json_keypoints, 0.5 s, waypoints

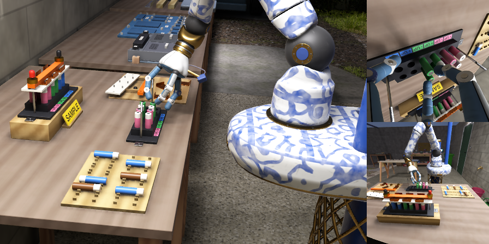R 437 -195 77, 40 40 -82, 50 65 57, 53, tips 0 -61 146, 19 10 147, -18 10 147. Base. Camera 269 1100 557, 6 -92 -39, -99 -9 5
{"arm": {"points": [388.9, -242.9, 175.8, 419.1, -218.4, 56.5, 455.7, -170.8, 97.8], "thumb": [0.0, -61.1, 146.5], "index": [18.5, 10.3, 146.9], "middle": [-18.4, 10.1, 147.0]}, "base": [0.0, 0.0, 0.000]}

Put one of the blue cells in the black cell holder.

{"arm": {"points": [414.9, -164.4, 264.9, 426.6, -161.1, 140.0, 473.7, -111.9, 167.3], "thumb": [0.0, -61.4, 146.5], "index": [18.7, 10.6, 146.6], "middle": [-19.1, 9.6, 147.6]}, "base": [0.1, -0.1, 0.000]}
